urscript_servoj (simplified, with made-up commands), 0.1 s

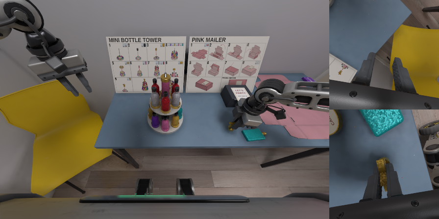R joints 96 70 -121 116 -100 66 148, 360 -319 49, 0 0 -100, -98 19 0, 10. L joints 106 65 -98 112 -81 93 -106, 400 287 227, 0 0 -100, -46 89 0, 32. Torso joints 384. Base. Head 0 53. Camera 115 0 489, 61 0 -80, 0 -100 0
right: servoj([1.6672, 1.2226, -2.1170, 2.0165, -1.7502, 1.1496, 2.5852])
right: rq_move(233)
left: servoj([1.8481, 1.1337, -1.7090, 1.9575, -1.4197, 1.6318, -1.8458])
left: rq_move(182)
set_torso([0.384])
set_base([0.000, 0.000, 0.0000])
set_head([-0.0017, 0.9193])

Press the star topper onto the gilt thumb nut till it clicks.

right: servoj([1.7087, 1.2039, -2.0773, 2.0533, -1.7097, 1.2161, 2.6098])
right: rq_move(255)
left: servoj([1.8478, 1.1339, -1.7092, 1.9569, -1.4199, 1.6315, -1.8468])
set_base([0.000, 0.000, 0.0001])
